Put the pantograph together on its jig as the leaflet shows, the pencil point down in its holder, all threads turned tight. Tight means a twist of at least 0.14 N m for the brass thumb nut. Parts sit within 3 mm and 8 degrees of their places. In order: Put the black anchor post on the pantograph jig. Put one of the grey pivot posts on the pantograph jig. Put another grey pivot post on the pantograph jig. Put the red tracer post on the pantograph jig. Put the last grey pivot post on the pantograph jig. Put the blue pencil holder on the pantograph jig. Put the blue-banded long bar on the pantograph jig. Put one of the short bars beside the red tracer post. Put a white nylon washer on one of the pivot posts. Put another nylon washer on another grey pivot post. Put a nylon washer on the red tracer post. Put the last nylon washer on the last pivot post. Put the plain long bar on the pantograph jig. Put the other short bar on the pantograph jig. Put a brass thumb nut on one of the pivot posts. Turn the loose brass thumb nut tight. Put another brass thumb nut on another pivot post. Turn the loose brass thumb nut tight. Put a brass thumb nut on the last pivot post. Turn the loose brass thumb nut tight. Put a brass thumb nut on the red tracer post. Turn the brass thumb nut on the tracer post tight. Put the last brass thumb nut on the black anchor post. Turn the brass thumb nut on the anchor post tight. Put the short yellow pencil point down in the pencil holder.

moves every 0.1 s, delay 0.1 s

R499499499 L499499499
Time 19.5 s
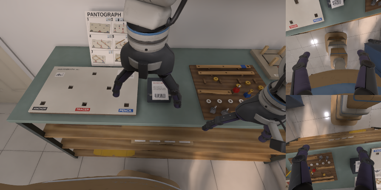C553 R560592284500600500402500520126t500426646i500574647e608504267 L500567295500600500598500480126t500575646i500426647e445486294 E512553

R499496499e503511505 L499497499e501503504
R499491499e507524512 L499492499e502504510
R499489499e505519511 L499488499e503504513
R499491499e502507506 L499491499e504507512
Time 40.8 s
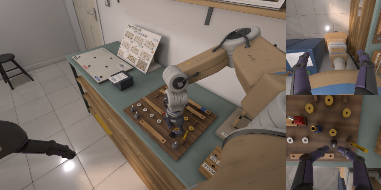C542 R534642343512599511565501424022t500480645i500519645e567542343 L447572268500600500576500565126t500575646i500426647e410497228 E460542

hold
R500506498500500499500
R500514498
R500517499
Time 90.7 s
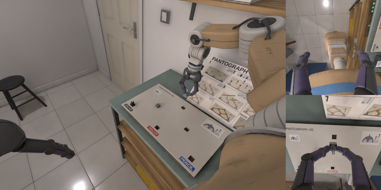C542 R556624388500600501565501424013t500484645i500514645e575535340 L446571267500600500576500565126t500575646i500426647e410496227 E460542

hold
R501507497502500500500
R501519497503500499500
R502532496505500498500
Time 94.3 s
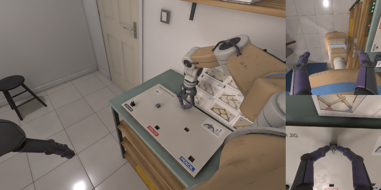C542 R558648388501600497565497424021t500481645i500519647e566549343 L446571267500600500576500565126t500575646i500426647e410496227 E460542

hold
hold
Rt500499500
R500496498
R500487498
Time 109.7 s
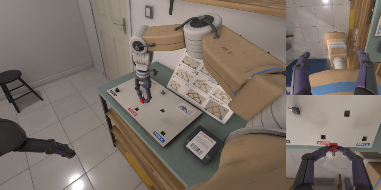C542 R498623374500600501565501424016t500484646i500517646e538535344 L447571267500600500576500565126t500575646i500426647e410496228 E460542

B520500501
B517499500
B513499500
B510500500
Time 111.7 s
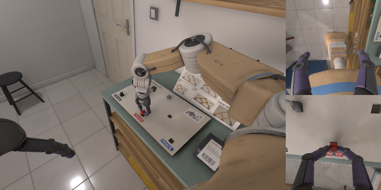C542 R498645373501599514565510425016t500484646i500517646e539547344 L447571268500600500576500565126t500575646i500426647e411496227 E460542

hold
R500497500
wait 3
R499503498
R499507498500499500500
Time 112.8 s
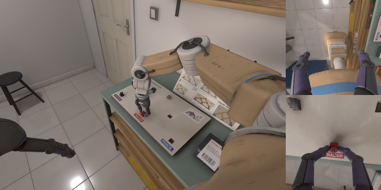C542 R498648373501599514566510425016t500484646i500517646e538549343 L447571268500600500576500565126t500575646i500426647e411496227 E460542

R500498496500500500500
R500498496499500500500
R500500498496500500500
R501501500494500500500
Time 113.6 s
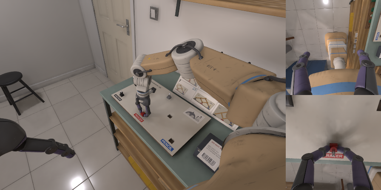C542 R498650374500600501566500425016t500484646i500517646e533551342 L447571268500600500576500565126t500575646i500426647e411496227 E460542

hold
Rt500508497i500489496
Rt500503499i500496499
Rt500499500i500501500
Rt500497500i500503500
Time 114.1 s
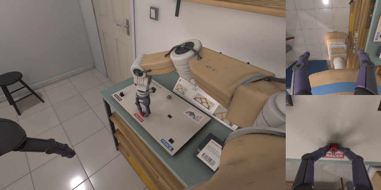C542 R498650374500600501566501425018t500483646i500517646e533551342 L447571268500600500576500565126t500575646i500426647e411496228 E460542

Rt500495500i500505500
Rt500492500i500508500
Rt500494500i500508500
Ri500508500
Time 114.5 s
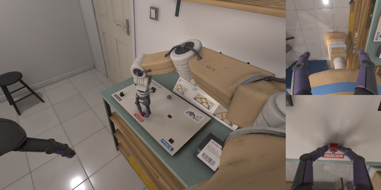C542 R498650374500600501566501425030t500476646i500523646e533551342 L447571268500600500576500565126t500575646i500426647e411496228 E460542

R501496498
R501488498
R500477498i500499500
R501463498i500497500
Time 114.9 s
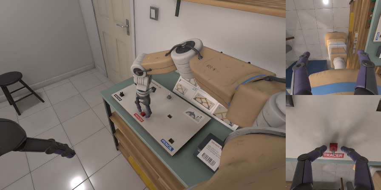C542 R498647374500600501566501425038t500474646i500529646e535549343 L447571268500600500576500565126t500575646i500426647e411496227 E460542

R502451495500501500500
R510450485499505499500i500498500
R520455473499509499500e534468503
R531471461499514500500e545475501
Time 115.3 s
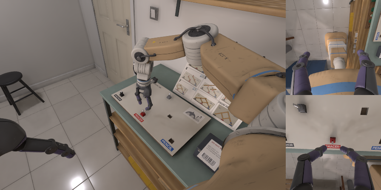C542 R501629370500600501562501422035t500474646i500526646e546536344 L447571267500600500576500565126t500575646i500426647e411496227 E460542

R538489452499517500500e547487498
R539497449499518500500e543495495
R540499447498518499500
R538499450498518500500
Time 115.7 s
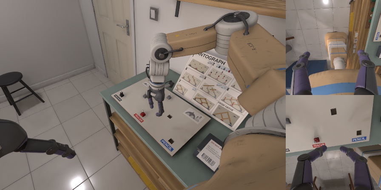C542 R516624352499600502542502409035t500474646i500526646e566533343 L447571268500600500576500565126t500575646i500426647e411496228 E460542

R536499453498517500500
R528499462498514499500
R519499474499509499500
R510499486499505499500
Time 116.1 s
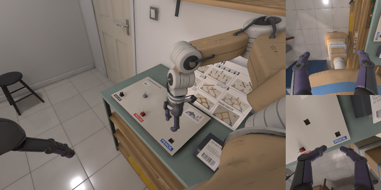C542 R529624335499600501521501402035t500474646i500526646e578535340 L446571268500600500576500565126t500575646i500426647e410496228 E460542

R503499494
hold
hold
R500499498
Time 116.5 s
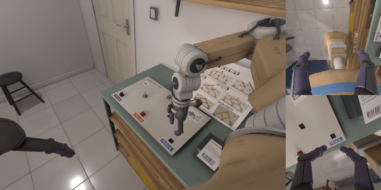C542 R531624333500600500519500402035t500474646i500526646e579535339 L446571268500600500576500565126t500575646i500426647e411496228 E460542

B497500500
B490500500
B482500500
B474500500
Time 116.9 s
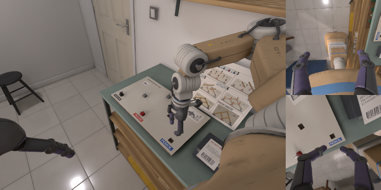C542 R531624333500600500519500402035t500474646i500526646e580535337 L447571267500600500576500565126t500575646i500426647e412496226 E460542

B467500500
B460500500
B454500500
B446500500
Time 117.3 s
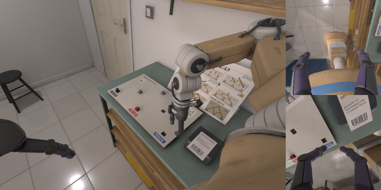C542 R531624333500600500519500402035t500474646i500526646e581535337 L447571267500600500576500565126t500575646i500426647e413496225 E460542

B442500500
B437500500
B432500500
B430500500
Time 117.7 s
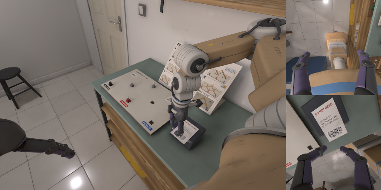C542 R531624333500600500519500402035t500474646i500526646e581535336 L447571267500600500576500565126t500575646i500426647e413496225 E460542

B426500500
B424500500
B426500500
B426500500
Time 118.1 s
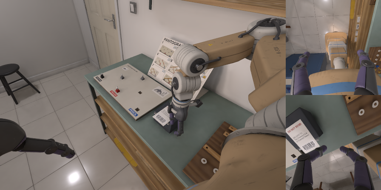C542 R531624333500600500519500402035t500474646i500526646e581535337 L447571268500600500576500565126t500575646i500426647e413496225 E460542

B426500500
B427500500
B431501500
B434501500
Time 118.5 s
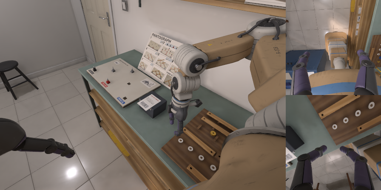C542 R531624333500600500519500402035t500474646i500526646e581535337 L446571268500600500576500565126t500575646i500426647e413496225 E460542

B439500500
B441500500
B448500500
B453500500
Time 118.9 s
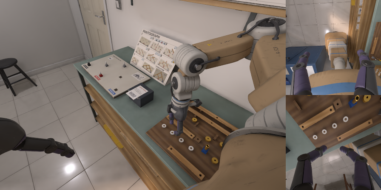C542 R530624333500600500519500402035t500474646i500526646e580535338 L446571268500600500576500565126t500575646i500426647e412496226 E460542

B460500499
B467500499
B475500500
B482500500
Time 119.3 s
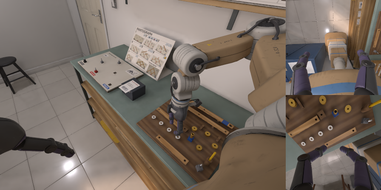C542 R530624334500600500519500402035t500474646i500526646e578535339 L446571268500600500576500565126t500575646i500426647e411496228 E460542

B490500500
hold
hold
B499500500
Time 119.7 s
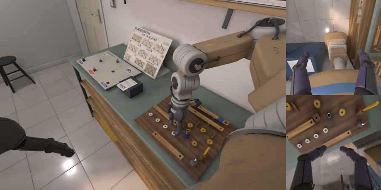C542 R530624334500600500519500402035t500474646i500526646e578535340 L446571268500600500576500565126t500575646i500426647e410496228 E460542

B498500500
B497500500
B496500500
B494500500
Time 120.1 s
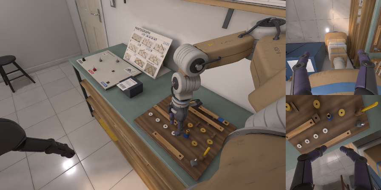C542 R531624333500600500519500402035t500474646i500526646e579535339 L447571268500600500576500565126t500575646i500426647e411496227 E460542

B493500500
B493500500
B493500500
B492500500
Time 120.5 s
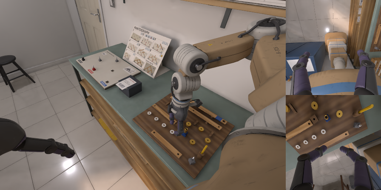C542 R531624333500600500519500402035t500474646i500526646e579535339 L446571268500600500576500565126t500575646i500426647e411496227 E460542

B491500500
B490500500
B490500500
B489500500
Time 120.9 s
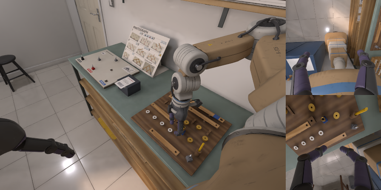C542 R531624333500600500519500402035t500474646i500526646e579535339 L447571268500600500576500565126t500575646i500426647e411496227 E460542

B489500500
B489500500
B489500500
B489500500
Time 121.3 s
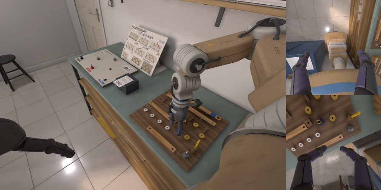C542 R531624333500600500519500402035t500474646i500526646e579535339 L446571268500600500576500565126t500575646i500426647e411496227 E460542

B489500500
B489500500
B489500500
B489500500
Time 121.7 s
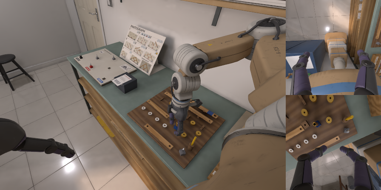C542 R531624333500600500519500402035t500474646i500526646e579535339 L446571268500600500576500565126t500575646i500426647e411496227 E460542

B490500500
B490500500
B491500500
B491500500
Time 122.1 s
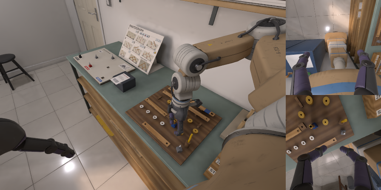C542 R531624333500600500519500402035t500474646i500526646e579535339 L446571268500600500576500565126t500575646i500426647e411496227 E460542

B492500500
B493500500
B494500500
B494500500
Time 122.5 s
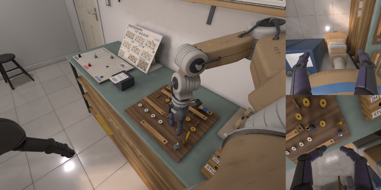C542 R531624333500600500519500402035t500474646i500526646e579535339 L446571268500600500576500565126t500575646i500426647e411496228 E460542

B495500500
B496500500
hold
B498500500
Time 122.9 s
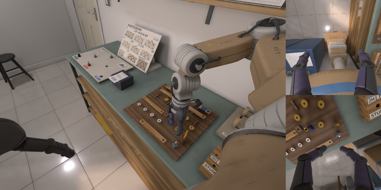C542 R531624333500600500519500402035t500474646i500526646e578535339 L446571268500600500576500565126t500575646i500426647e410496228 E460542

hold
hold
hold
hold
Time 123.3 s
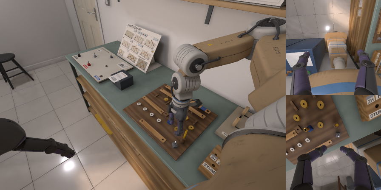C542 R531624333500600500519500402035t500474646i500526646e578535339 L446571268500600500576500565126t500575646i500426647e411496228 E460542

hold
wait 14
R506502492
R512509486
R512524486
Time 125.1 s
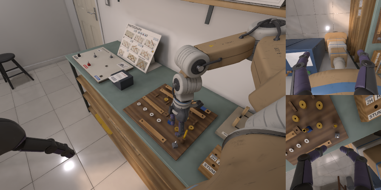C542 R533626331500600500519500402035t500474646i500526646e581537339 L446571268500600500576500565126t500575646i500426647e411496228 E460542

R509536490
R505535495
R502526497
R500512498
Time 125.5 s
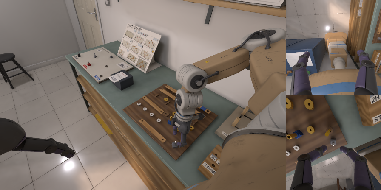C542 R535640328501600500519500402034t500474646i500526646e579543339 L446571268500600500576500565126t500575646i500426647e410496228 E460542

hold
R500499499
hold
hold
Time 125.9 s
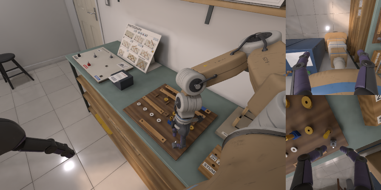C542 R535641329500600500519500402034t500474646i500526646e579544339 L446571268500600500576500565126t500575646i500426647e410496228 E460542

R500506498
R499513498500499500500
R499517498
R500516499500499501500
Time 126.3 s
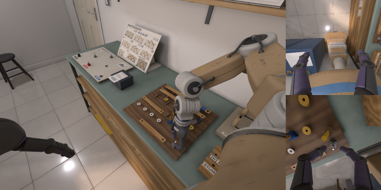C542 R535646328501600500520500402034t500474646i500526646e578546340 L446571268500600500576500565126t500575646i500426647e410496228 E460542

R500513499
R500510498
R500504498
R500500499
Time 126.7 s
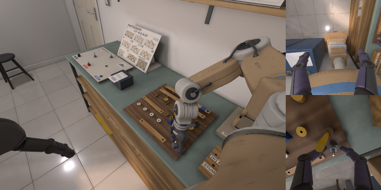C542 R535651328500600500520500402034t500474646i500526646e577549340 L446571268500600500576500565126t500575646i500426647e410496228 E460542

hold
Rt500505500i500496500
hold
Rt500505500i500496500
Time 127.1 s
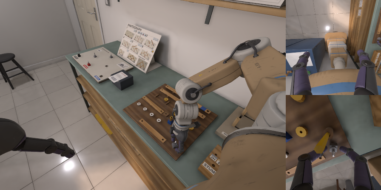C542 R535651328500600500520500402028t500478646i500523646e577549340 L446571268500600500576500565126t500575646i500426647e410496228 E460542

Rt500505500i500496500
Rt500505500i500496500
Rt500505500i500496500
Rt500505500i500496500
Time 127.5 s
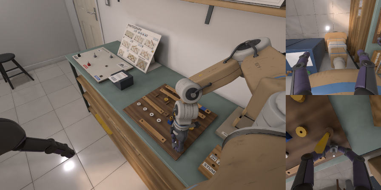C542 R535651329500600500520500402019t500483646i500519646e578549339 L446571268500600500576500565126t500575646i500426647e410496228 E460542

Rt500502499i500497499
Rt500505497i500492497
Rt500509496i500486495
hold
Rt500509497i500486495
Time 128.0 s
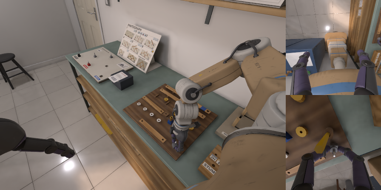C542 R535651328500600500520500402017t500484646i500518646e578549339 L446571268500600500576500565126t500575646i500426647e410496228 E460542

hold
hold
R500488498e499491501
R500475498e504485500
R500458498
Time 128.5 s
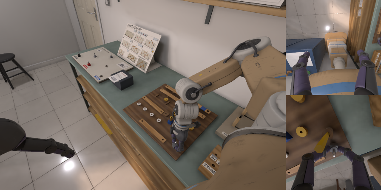C542 R535648328499600500520500402017t500484646i500518646e578545339 L446571268500600500576500565126t500575646i500426647e410496228 E460542

R500446501500499499500
R497446514500496499500
R494455530500492499500
R490474548500487499500
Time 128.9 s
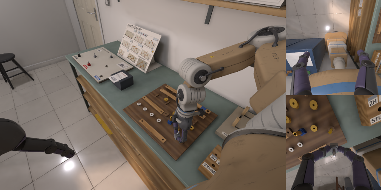C542 R534628333499600500524500403017t500484646i500518646e583537338 L446571268500600500576500565126t500575646i500426647e410496228 E460542

R488490561500484499500
R486497568500483500500
R486498568500483500500e467492512
R487498566501482500500
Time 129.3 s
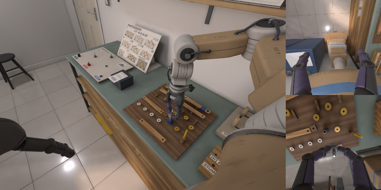C542 R529624358499600498545499411017t500484646i500518646e573535341 L446571268500600500576500565126t500575646i500426647e411496227 E460542

R488497562502483500500
R491498548502487500500
R494499534502491500500
R497499518502495500500
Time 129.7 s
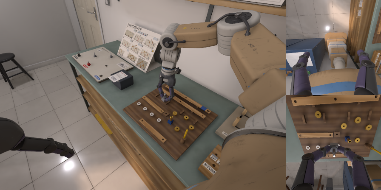C542 R525623381500600498563498422017t500484646i500518646e557533344 L447570267500600500576500565126t500575646i500426647e411496227 E460542

hold
R500498499
hold
R500498498501500500500
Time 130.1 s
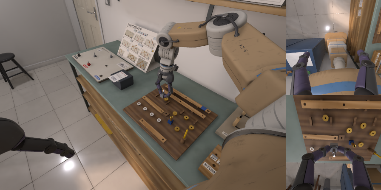C542 R524623385500600499565499424017t500484646i500518646e555534344 L447570267500600500576500565126t500575646i500426647e411496227 E460542

B502500500
B504500500
B507500500
B510500500
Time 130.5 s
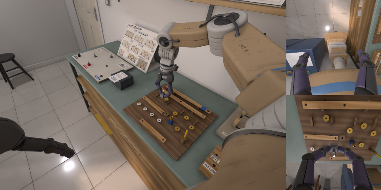C542 R524623385500600500565500424017t500484646i500518646e555534345 L446570268500600500576500565126t500575646i500426647e410496228 E460542

B514500500
B517500500
B520500500
B523500500
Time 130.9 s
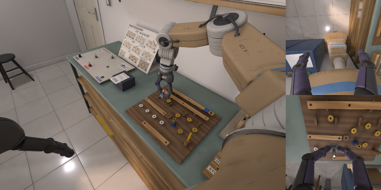C542 R524623385500600500565500424017t500484646i500518646e554534345 L446570268500600500576500565126t500575646i500426647e410496228 E460542

B525500500
R500498498 B528500500
B531500500
B534500500
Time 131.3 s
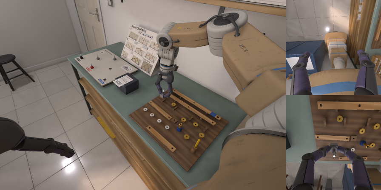C542 R524623385500600500565500424017t500484646i500518646e554534346 L446570268500600500576500565126t500575646i500426647e409496229 E460542

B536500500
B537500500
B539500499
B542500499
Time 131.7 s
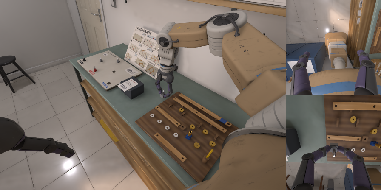C542 R524623385500600500565500424017t500484646i500518646e554534346 L446570268500600500576500565126t500575646i500426647e409496229 E460542

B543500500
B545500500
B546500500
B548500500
